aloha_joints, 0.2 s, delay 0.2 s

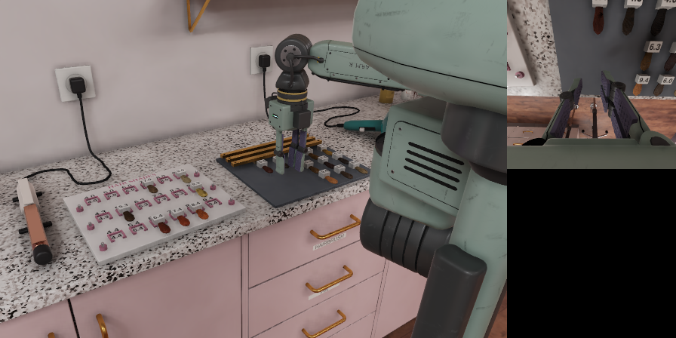R joints 78 104 -78 114 -73 95 41, 633 -135 69, 0 0 -100, -3 -100 0, 32. Torso joints 565. Base. Camera 0 416 476, 73 -52 -45, -58 -82 1
[1.358, 1.807, -1.367, 1.997, -1.266, 1.652, 0.711, 0.26, 0.565, 0.000, 0.000, 0.000]

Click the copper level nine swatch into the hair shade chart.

[1.487, 1.775, -1.386, 1.904, -1.315, 1.680, 0.498, 0.26, 0.565, 0.000, 0.000, 0.000]
